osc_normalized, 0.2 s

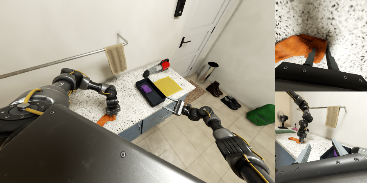R 539 -10 439, 0 100 9, 93 -3 38, 70. L 334 366 271, -11 10 -99, 75 -65 -15, 35. Base. Head 25 52. Camera 118 32 1040, 56 26 -79, 42 -91 0

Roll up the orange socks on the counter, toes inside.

[0.000, 0.000, 0.000, 0.000, 0.000, 0.000, -0.26, -0.017, 0.013, 0.002, -0.011, -0.004, -0.001, 0.50, 0.000, 0.000, 0.000, 0.000, 0.000]
